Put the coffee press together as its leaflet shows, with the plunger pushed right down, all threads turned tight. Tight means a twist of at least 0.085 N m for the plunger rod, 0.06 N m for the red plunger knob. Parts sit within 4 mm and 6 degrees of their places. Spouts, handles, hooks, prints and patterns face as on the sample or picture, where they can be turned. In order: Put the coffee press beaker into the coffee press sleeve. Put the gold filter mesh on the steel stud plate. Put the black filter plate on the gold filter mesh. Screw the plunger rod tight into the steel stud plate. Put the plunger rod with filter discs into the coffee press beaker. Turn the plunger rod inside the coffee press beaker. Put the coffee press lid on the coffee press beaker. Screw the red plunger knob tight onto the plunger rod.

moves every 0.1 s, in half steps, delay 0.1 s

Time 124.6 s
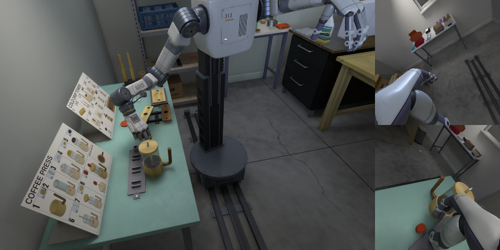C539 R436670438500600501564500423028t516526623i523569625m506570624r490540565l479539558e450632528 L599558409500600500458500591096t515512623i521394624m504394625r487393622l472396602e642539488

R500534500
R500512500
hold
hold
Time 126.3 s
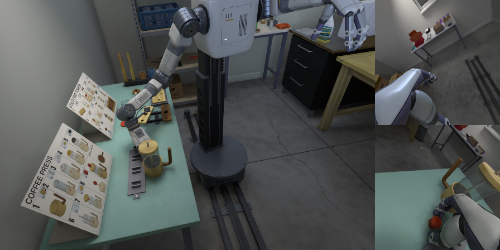C539 R436689438500600500564500423033t515523624i523571625m506571625r490540566l479539559e455635526 L599558409500600500458500591096t515512623i521394624m504394625r487393622l472396602e642539488

Rt500505500i500496500m500495500
Rt500504500i500496500m500495500
Rt500504500i500496500m500495500
Rt500500499i500501500m500499500
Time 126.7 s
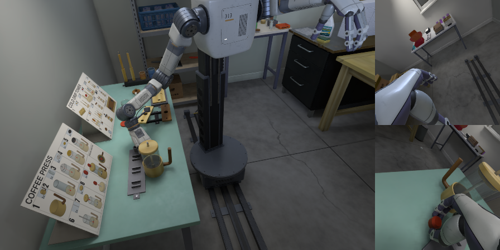C539 R436689438500600500564500423023t515528625i524567625m506565625r490540566l479539559e455635526 L599558409500600500458500591096t515512623i521394624m504394625r487393622l472396602e642539488

Rt501508498i500498500m500497499r500500499
Rt501516495i499494498m500494497r500500497l500500498
Rt501517495i499492498m500493497
R500496500m500492497r500500497l501500497
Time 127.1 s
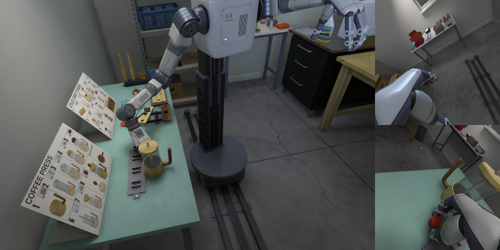C539 R436689438500600500564500423020t515530624i524566625m506565625r490540564l479539558e455635526 L599558409500600500458500591096t515512623i521394624m504394625r487393622l472396602e642539488

R500472500t501516496i499492498r500500497
R500442500m499491497r500500497l501501498
R500408500t501517495r500500497l500500498
R500388500e475484505
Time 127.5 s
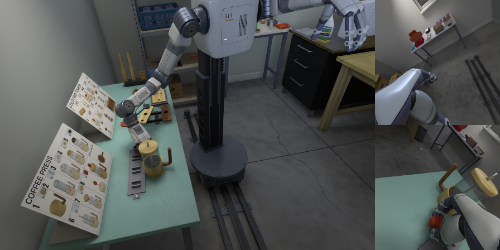C539 R436682438500600500564500423020t515530624i524566625m506565625r490540561l479540555e453634527 L599558409500600500458500591096t515512623i521394624m504394625r487393622l472396602e642539488

R502380494500496500500i499491497m500491496r500500497l500500498e468482494
R505382489500490500500t502518494l500501498e460478481
R509396475500478500500r500501498l500501498
R514412461500466500500
